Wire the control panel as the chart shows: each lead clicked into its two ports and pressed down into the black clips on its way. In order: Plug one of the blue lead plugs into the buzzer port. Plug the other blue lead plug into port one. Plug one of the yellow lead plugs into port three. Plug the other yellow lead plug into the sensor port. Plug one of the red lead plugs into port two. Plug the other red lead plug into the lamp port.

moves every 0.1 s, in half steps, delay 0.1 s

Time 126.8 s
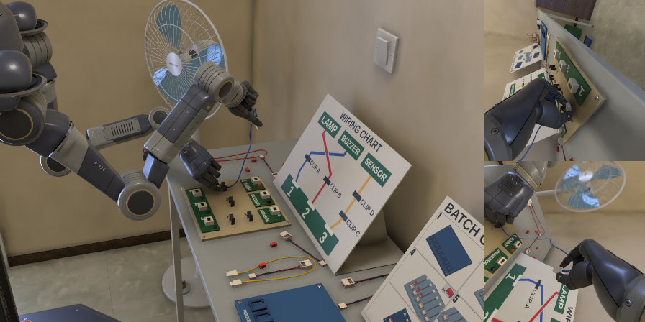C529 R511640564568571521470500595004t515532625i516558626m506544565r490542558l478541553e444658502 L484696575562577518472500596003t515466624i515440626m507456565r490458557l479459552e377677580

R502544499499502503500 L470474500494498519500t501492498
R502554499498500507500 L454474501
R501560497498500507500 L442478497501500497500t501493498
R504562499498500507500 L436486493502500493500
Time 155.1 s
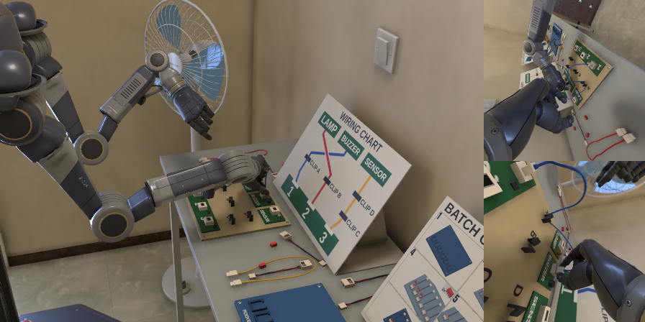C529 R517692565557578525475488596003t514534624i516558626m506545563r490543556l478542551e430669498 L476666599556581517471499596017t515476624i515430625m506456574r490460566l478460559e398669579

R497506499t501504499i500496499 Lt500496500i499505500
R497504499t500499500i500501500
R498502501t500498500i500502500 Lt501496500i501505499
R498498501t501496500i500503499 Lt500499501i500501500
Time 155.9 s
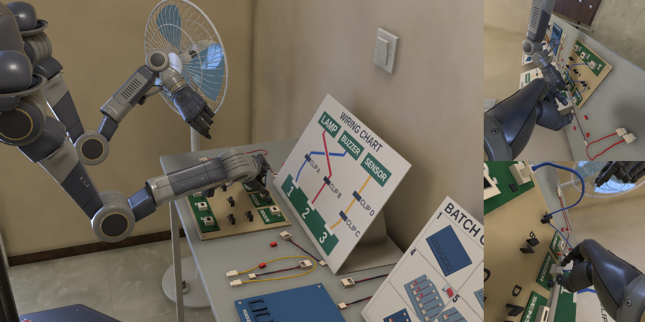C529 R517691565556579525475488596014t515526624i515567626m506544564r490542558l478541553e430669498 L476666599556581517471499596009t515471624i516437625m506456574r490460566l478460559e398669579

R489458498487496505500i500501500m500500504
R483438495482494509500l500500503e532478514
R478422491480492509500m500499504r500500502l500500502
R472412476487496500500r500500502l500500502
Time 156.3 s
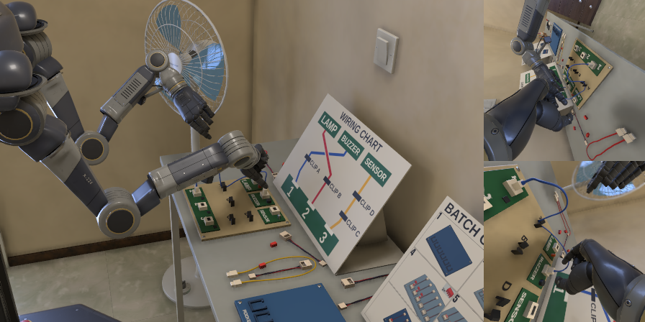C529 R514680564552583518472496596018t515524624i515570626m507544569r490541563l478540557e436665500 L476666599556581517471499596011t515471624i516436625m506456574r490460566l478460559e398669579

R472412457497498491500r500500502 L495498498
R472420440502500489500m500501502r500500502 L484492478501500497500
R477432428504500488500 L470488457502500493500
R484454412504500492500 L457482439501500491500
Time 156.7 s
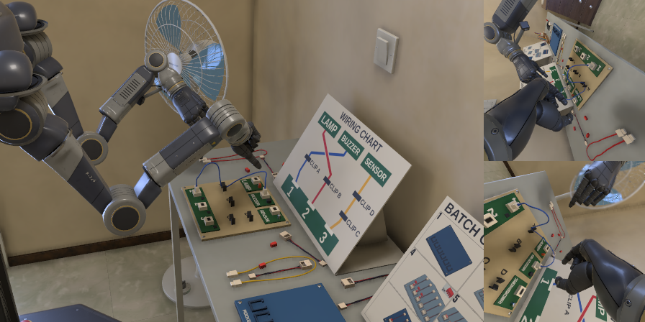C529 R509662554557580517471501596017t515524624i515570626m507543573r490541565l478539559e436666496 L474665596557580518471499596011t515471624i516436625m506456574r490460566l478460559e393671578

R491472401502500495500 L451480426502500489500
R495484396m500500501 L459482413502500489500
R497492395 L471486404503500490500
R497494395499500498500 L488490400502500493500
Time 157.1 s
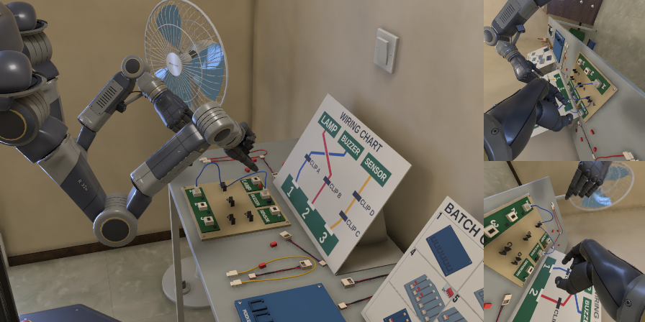C529 R507656532560578518471500596017t515524624i515570626m507543574r490541565l478539559e434667488 L466661578563575519471500596011t515471624i516436625m506456574r490460566l478460559e379676577

R499494394501500497500 L505494399e483500483
R499494394501500497500 L515496397499500498500e499494473
R497494395501500497500 L521498397501500496500e507492472
R498494397 L524500400
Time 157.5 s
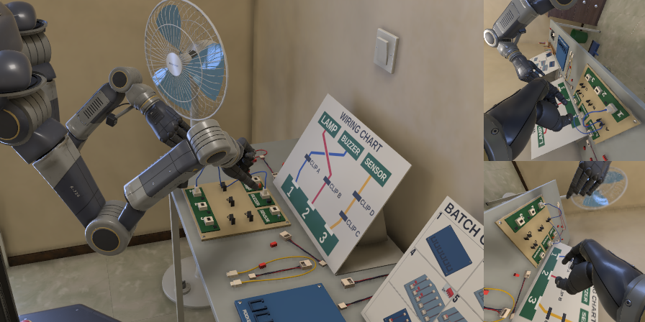C529 R507655509562576519471500596017t515524624i515570626m507543574r490541565l478539559e434667481 L467660556565574520470500595011t515471624i516436625m506456574r490460566l478460559e378675572

R498494399499500498500e501488438 L524498400
R500498398499500496500e490484419 L524498400499500498500
R501502396e487482415 L524500400501500496500
R504504397e486476418 L525502402
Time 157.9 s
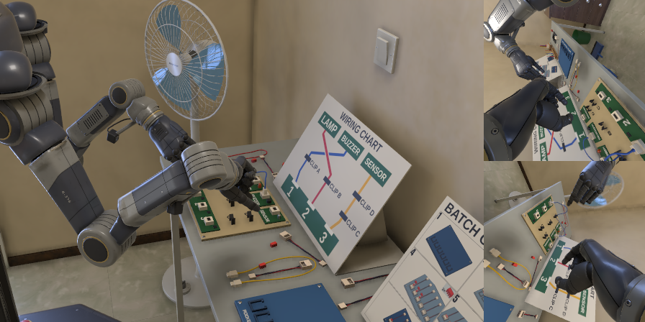C529 R508655486563575519471501596017t515524624i515570626m507543574r490541565l478539559e433664466 L474660534566572521470500595011t515471624i516436625m506456574r490460566l478460559e381672564

R509506399e485470421 L527508403499502496500
R512510407e484466423 L533516406
R510512414e486468437 L536526411499500498500
R509512423e495470457 L540534416501500497500
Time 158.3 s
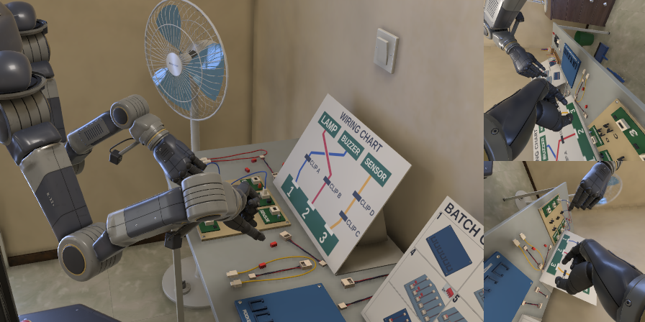C529 R510657464563575519471500596017t515524624i515570626m507543574r490541565l478539559e430657450 L481663512567571521470500595011t515471624i516436625m506456574r490460566l478460559e386667556

R510510433 L542542420
R508508444 L544548427499500496500
R506506456499500498500 L544552433
R502502476 L538554446
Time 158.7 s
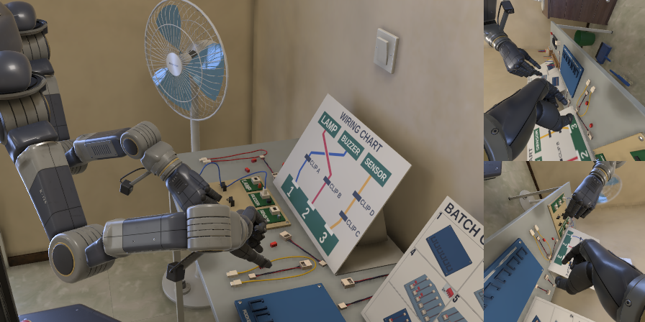C529 R512659450563575519470500596017t515524624i515570626m507543574r490541565l478539559e431651444 L491673495568570522470499595011t515471624i516436625m506456574r490460566l478460559e391660549

L532556459
R496498501 L522558479
L513558495
L506552504
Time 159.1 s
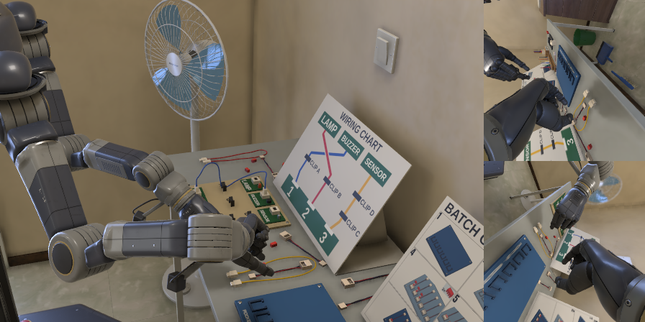C529 R513660448564575519470501596017t515524624i515570626m507543574r490541565l478539559e431651444 L497685486568570522470500595011t515471624i516436625m506456574r490460566l478460559e395657548

L502540506
L501522504
hold
L498498501
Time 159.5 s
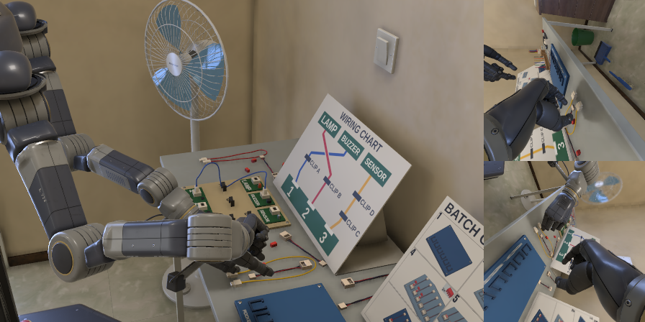C529 R513660448564575519470501596017t515524624i515570626m507543574r490541565l478539559e431651444 L498692487568570522470500595011t515471624i516436625m506456574r490460566l478460559e396657549

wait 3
L497498503
R499496503
L497498503
hold
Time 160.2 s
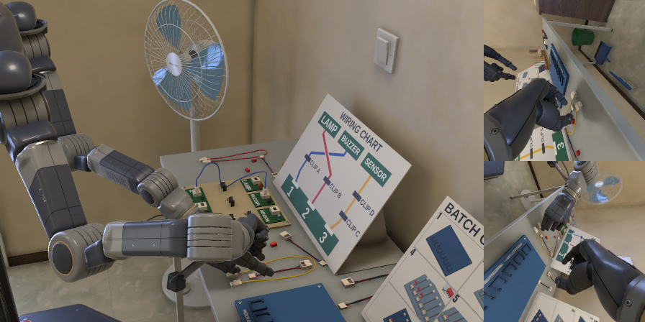C529 R513660448564575519470501596017t515524624i515570626m507543574r490541565l478539559e431651444 L498692487568570522470500595011t515471624i516436625m506456574r490460566l478460559e396657549

L497498503
hold
L498500501501500497500
L496508501504500488500
L492518503505502479500
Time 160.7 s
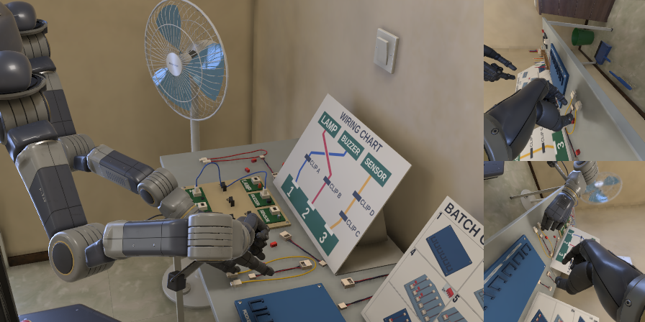C529 R513660448564575519470501596017t515524624i515570626m507543574r490541565l478539559e431651444 L498693487570568522470500595011t515471624i516436625m506456574r490460566l478460559e395658549

L492524503505502479500
L494524502505500483500
L496520501
L497514503
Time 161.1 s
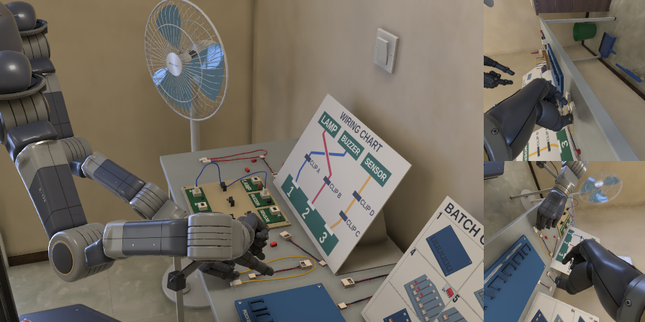C529 R513660448564575519470501596017t515524624i515570626m507543574r490541565l478539559e431651444 L497698487578558524470500596011t515471624i516436625m506456574r490460566l478460559e392661551

L497506503
hold
hold
L499502503i499499501
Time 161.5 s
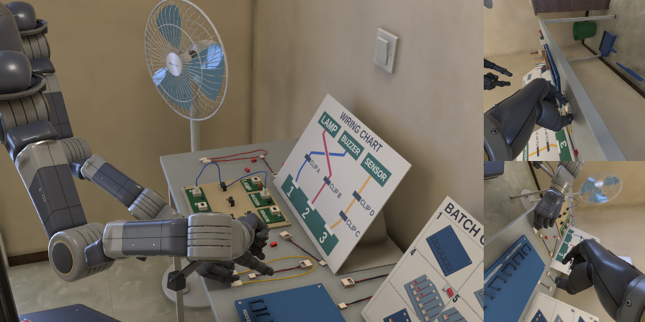C529 R513660448564575519470501596017t515524624i515570626m507543574r490541565l478539559e431651444 L497699487578557524470500596010t515471624i515436625m506456574r490460566l478460559e392661551

hold
Lt501496500i500502500
Lt501495500i501506500
Li501507500
Lt501495500
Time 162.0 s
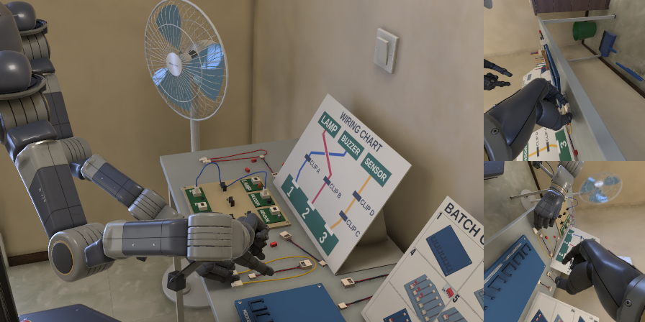C529 R513660448564575519470501596017t515524624i515570626m507543574r490541565l478539559e431651444 L497699487578557524470500596005t515468624i515438626m506456574r490460566l478460559e392661551

Lt500496500i501508499
Lt500498499i501506498
Lt501495498i502510497m500500498r500500499l500500499
Lt501490496i502513495m500500497r500500497l500500497
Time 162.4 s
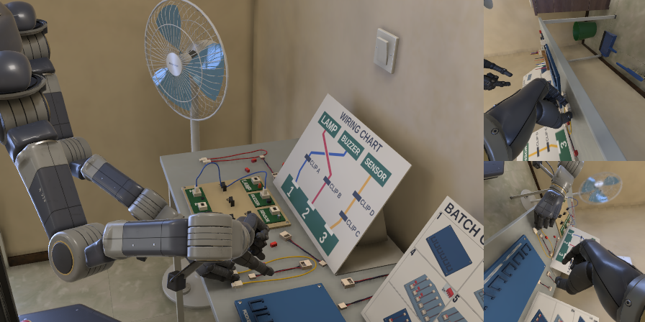C529 R513660448564575519470501596017t515524624i515570626m507543574r490541565l478539559e431651444 L497699487578557524471500596004t515467624i516441626m506456574r490460566l478460559e392661551

Lt501488496l501500497
Li502513496m500500497r500500497
Lm500500497r500500497l501499498
Lm500500497l501499498
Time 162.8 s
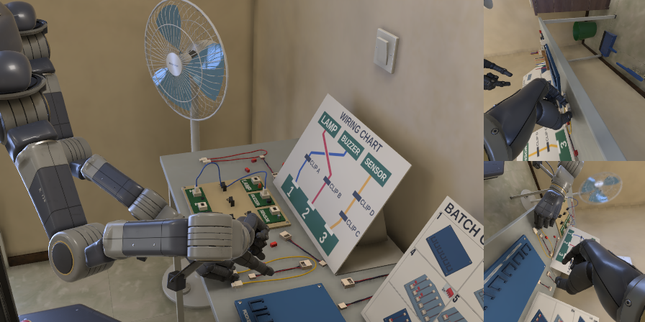C529 R513660448564575519470501596017t515524624i515570626m507543574r490541565l478539559e431651444 L497699487578557524470500596003t515466624i516441626m506456570r490460562l479460556e392661551

Lm500500497r500500497l500500498
Rt500504500i500495500 L499498503t502487496i503514495m500500497r500500497l500500498e497498492
L501484502t502486496i503515495m500500497l500500498e497496492
R497498503t500501500i500498500 L503466501502502499500i503515494m500500497r500499497l500499498
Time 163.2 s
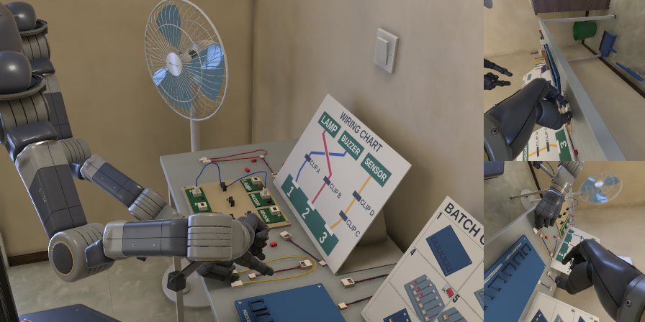C529 R513660448564575519470501596013t515527624i515566626m507543574r490541565l478539559e431651444 L497698487578557524470500596003t515466624i517442626m506456567r490460559l479460553e392661550

R495500504t501505499i501494498m500500499 L505448502503502497500t502490497i501511496m500500497l500499498
R494502506t500502500i500499500m499500500 L507440508502500495500t501494499i500507498m500500497
R494502508t500503499i500496499 L509438514502500493500m500500499r499498500
R495504510t501506499i501493499m500500498r500500498l501500498 L509442518t501493498l500500501
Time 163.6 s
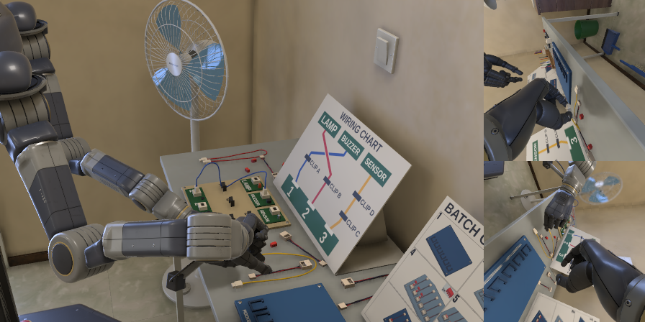C529 R512660449564575519470501596009t515530624i516564625m506543574r490541565l478539559e430652445 L500686489580554524471499596004t515467624i516441626m506455564r490459557l478459551e392660550

R493506511t500499500i499501500m500501500r500499501l501500501 L506446523m500500501
R492506513t500498501 L506448528
R491506512i499506501 L504456528
R493506511m500500501 L502464523
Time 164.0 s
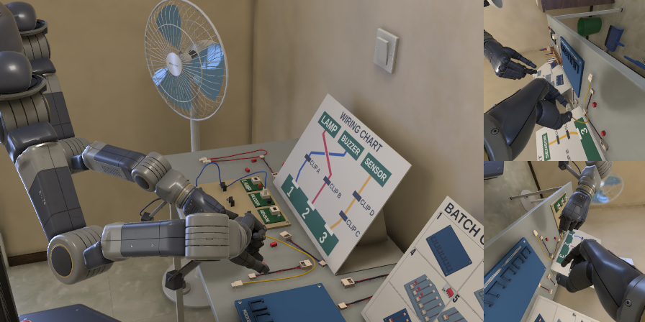C529 R511662451564575519470501596010t515529624i515564625m506544574r490540566l479539560e429654446 L501675494581554524471499596003t515467624i516441626m506455564r490458557l478459552e393661552

L498478513
R497498503
hold
hold
R490508514 L502496516499498503500
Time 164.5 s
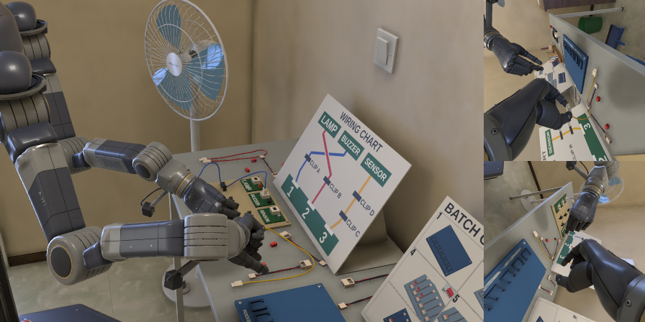C529 R511663452564575519470501596011t515529624i515565625m506544575r490540566l479539560e429655447 L501673495581554524471499596003t515467624i516441626m506455564r490458557l478459552e393661552

R485520531 L503494533498498505500
R478532546 L503494545496498508500e501504508
R473540556502500499500 L504494547497500510500
R470546559502498495500 L505496543496500508500
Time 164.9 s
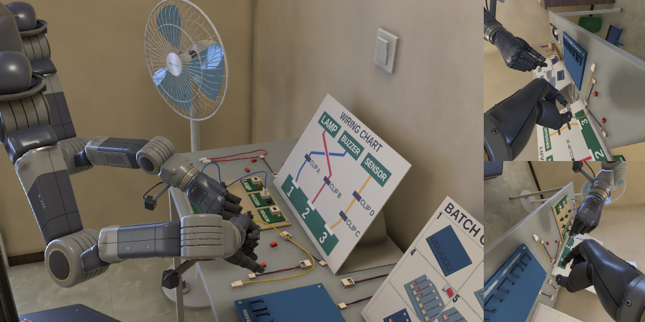C529 R508668459564575519471501596011t515529624i515565625m506544575r490540566l479539560e423662453 L502672502578558524470500595003t515467624i516441626m506455564r490458557l478459552e394662555

R470548559503496490500 L506498534498500505500
R473552556503496490500 L504500524499500504500
R477556550504498492500 L502500518
R485556541 L502498512
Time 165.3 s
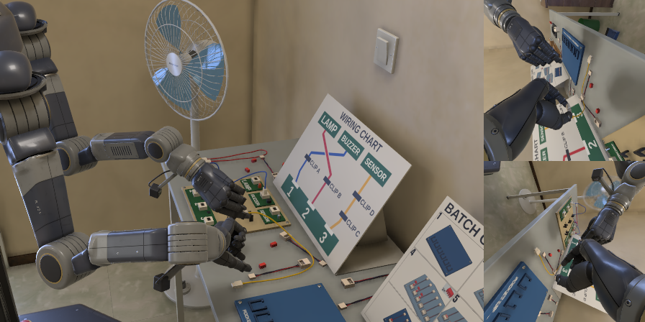C529 R502679472568570522469500595011t515529624i515565625m506544575r490540566l479539560e414671463 L503672509575562523471500596003t515467624i516441626m506455564r490458557l478459552e395663557

R492552531 L501500508
R495546523
R496538518 L497500503
R498520511
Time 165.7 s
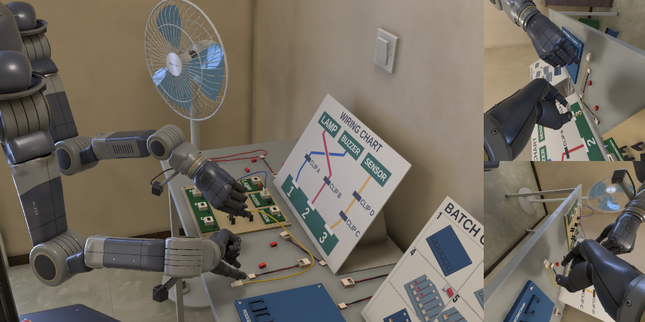C529 R501691478568569523469500595011t515529624i515565625m506544575r490540566l479539560e410674468 L504672510575562523470500596003t515467624i516441626m506455564r490458557l478459552e395663557

hold
hold
R496508499504502488500 L498498501
R494520500507502478500
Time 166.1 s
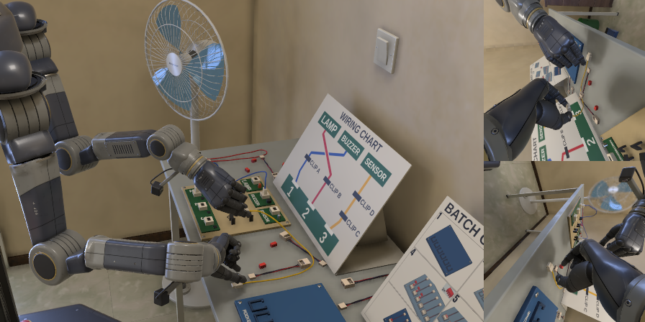C529 R501692479569569523469500595011t515529624i515565625m506544575r490540566l479539560e408675470 L504672511575562523470500596003t515467624i516441626m506455564r490458557l478459552e395663557

R494524502505502479500
R496522501504504486500 Lt502493498m500500501
R498520501502502493500
R498514501501500497500
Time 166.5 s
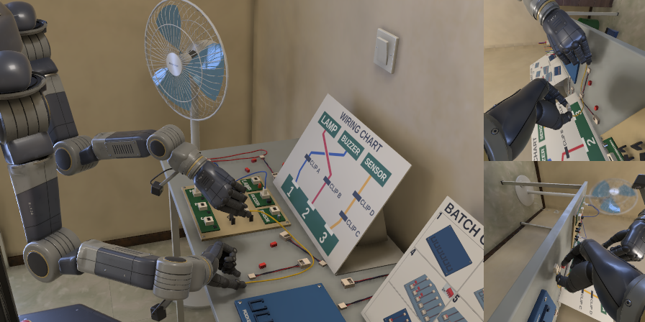C529 R501697479578558524471500596011t515529624i515565625m506544575r490540566l479539560e404677474 L504672510575562523470500596003t515467624i516441626m506456565r490458557l478459552e395663557

R498508501
hold
hold
Rt501505500i500496500
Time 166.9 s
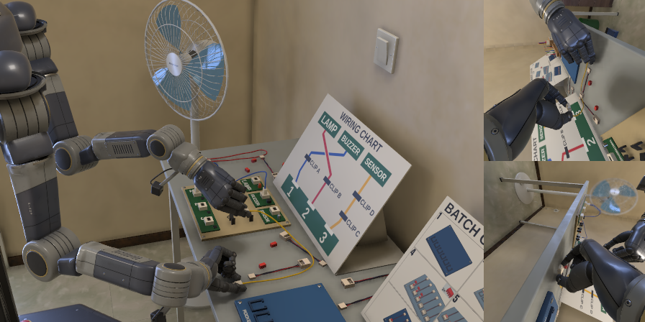C529 R501699479578557524471500596011t514529624i515565625m506544575r490540566l479539560e404677474 L504672511575562523470500596003t516467624i516441626m506455565r490458557l478459552e395663557

hold
Rt501505500i501495500
Rt501505500i501494500
Rt501504500i501494500
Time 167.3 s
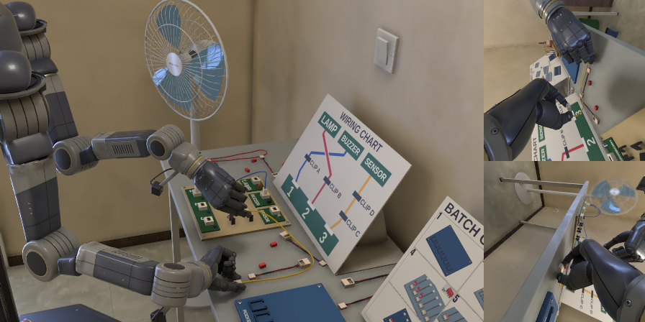C529 R501699479578557525470499596005t514534624i515563626m506544574r490540566l479539560e404677474 L504672511575562523470500596003t516467624i516441626m506455565r490458557l478459552e395663557

Rt501505500i501493500
Rt501503499i501494498l500500499
Rt501507497i502490496m500500498r500501498l500500498
Rt501511496i502486495m500500497r500500497l500500497
